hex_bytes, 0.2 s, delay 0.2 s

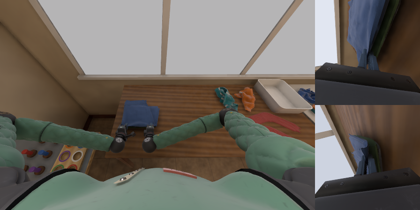R -48 742 371, -1 50 86, 0 86 -50, 7. L -238 742 371, -1 50 87, 0 87 -50, 7. Base. Head 0 52. Camera 794, 0 79 61, 100 0 0

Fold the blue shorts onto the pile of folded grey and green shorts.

8007D17FF7F07FF7FFBFD7F77D57FF800800800BFD800800800800800
